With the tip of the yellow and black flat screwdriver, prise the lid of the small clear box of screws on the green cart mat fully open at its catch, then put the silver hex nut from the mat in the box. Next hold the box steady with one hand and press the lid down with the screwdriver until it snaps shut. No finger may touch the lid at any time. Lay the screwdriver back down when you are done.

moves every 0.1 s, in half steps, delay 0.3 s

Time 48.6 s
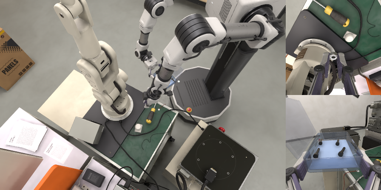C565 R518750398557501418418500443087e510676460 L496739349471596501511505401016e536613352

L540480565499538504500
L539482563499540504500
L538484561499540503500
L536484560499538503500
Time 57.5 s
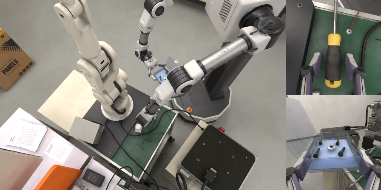C565 R518750398557501418418500443087e510676460 L500787347516591539593500463045e534674347

L503498503500500500490
hold
hold
hold
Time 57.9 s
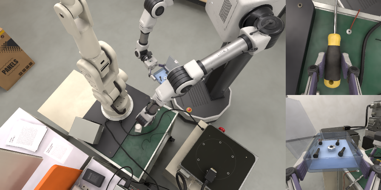C565 R518750398557501418418500443087e510676460 L500787347516591539593500463032e534674347

hold
L511468496
L523438488498498501500
L537414472500494500500
L554410460500492500500
L564410452501490497500
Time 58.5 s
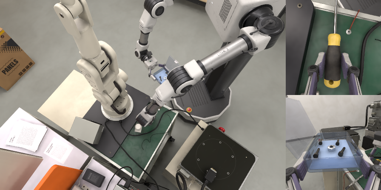C565 R518750398557501418418500443087e510676460 L500786347516591539593500463032e533672346

L568414451501492497500
L568414453501492497500
L569414461499490498500
L574416489499488498500
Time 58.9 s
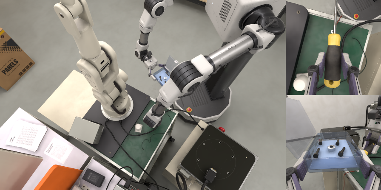C565 R518750398557501418418500443087e510676460 L508771341513591539594501467032e536649336

L577416515501488497500
L578418536501488497500
L580420546501488496500
L579424551501488496500
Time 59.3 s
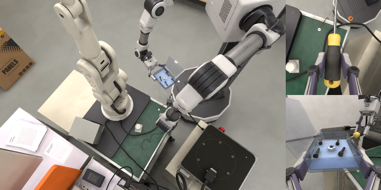C565 R518750398557501418418500443087e510676460 L523753332509591540597501475032e549631321

L577424551501486497500
L564430556502488499500
L545438561502490499500
L511456562
